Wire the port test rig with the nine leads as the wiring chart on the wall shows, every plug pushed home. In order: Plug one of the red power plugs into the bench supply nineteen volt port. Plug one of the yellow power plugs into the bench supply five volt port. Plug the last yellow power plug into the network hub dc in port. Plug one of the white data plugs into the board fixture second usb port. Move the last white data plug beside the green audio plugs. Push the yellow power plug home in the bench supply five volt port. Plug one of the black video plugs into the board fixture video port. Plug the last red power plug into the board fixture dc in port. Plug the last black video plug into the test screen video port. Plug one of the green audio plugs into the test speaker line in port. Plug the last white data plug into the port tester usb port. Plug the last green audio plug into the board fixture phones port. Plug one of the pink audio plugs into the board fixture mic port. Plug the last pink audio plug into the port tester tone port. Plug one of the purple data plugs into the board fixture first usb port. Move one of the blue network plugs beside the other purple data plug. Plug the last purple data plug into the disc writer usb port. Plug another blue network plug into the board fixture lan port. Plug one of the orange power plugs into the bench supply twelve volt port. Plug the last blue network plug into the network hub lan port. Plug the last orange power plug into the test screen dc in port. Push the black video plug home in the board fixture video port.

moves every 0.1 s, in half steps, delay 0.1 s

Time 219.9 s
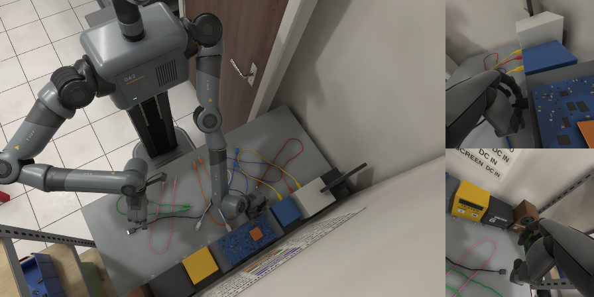C568 R447774289491600498501498400016t517524608i526569609m506544575r487540567e363712313 L563826306521595478431499428004t513468607i525439610m506455563r486457556e504733368

R501502498
Lt510473483
hold
hold
L502502494497498497500e506502500
L505502491493496495500
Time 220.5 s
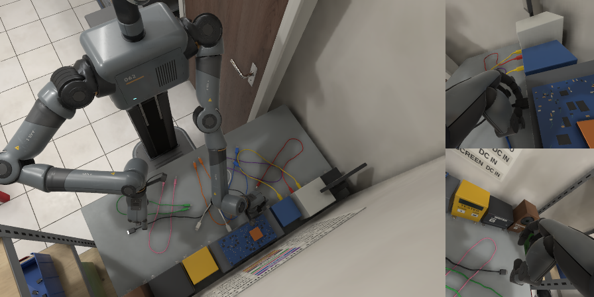C568 R447775289491600498501498400016t517524608i526569609m506544575r487540567e363713313 L563826306521595478431499428004t514468607i525439610m506455563r486457556e503733368

L506500490493496495500
L509498487491496495500
L510498485491496495500
L510498485493496495500
R501502496 L509498487
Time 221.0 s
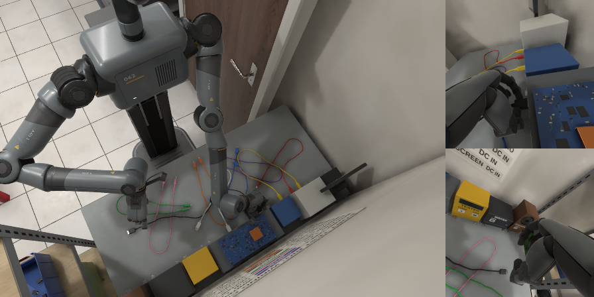C568 R447774290491600497501497400016t517524608i526569609m506544575r487540567e363713313 L563826305526592472434496425004t511467607i525439610m506455563r486457556e505734369

Lt511474484
R501502496
hold
hold
hold
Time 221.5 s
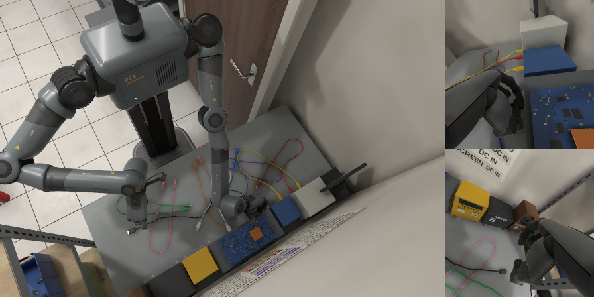C568 R447775289491600497501497400016t517524608i526569609m506544575r487540567e363713313 L564826304528592471435496424004t511467607i525439610m506455563r486457556e508734370

hold
hold
hold
Le514500503
L502500494t507484493i499517490e526506510
R503502497 L501500498t501499499i500502499e541514520
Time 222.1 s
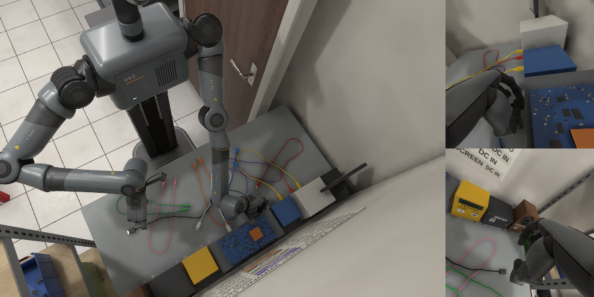C568 R447774289491600497501497400016t517524608i526569609m506544575r487540567e363713313 L564826304528592472435496424004t511467607i525439610m506455563r486457556e509734370

L501496498t500501500i500499500e544516525
L500496500t500502500i500498500e532512523
L497498507501502503500t500503500i500498500e529514524
L492502516503502510500t500503500i500498500
L489506524505502515500t502506500i500495499m500501504r500501503
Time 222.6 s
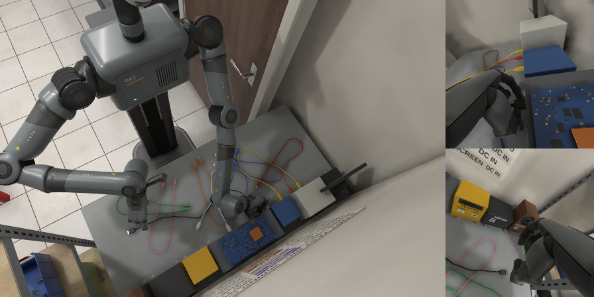C568 R447775289491600498501498400016t517524608i526569609m506544575r487540567e363713313 L563826305526592472434496425007t511469607i525436611m506455563r486457556e518738376

L490508526506504517500t504504501i500496499m500502507r500501505
L492506521505504515500t505503501i500498499m500502507r500501505
L496504509503502508500m500500507r500501505
Lt503500500i500501499m500500505r500501505
Lr500501504
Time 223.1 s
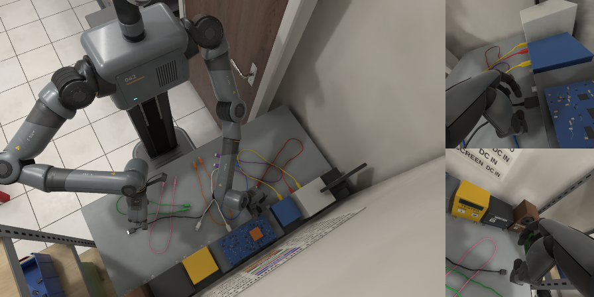C568 R447775289491600498501498400016t517524608i526569609m506544575r487540567e363713313 L561827310515596475433491426013t515474608i526432610m506457571r487458562e525741383

Lm500500502r500501503
L499490502t501499500i500501500
L497474507500502500500t501493498i499506498m500500499r500500499
L496458511500504500500t500499500i500501500m500499500r500500501
L496444516500508500500t501493498i500506498m500500498r500500499
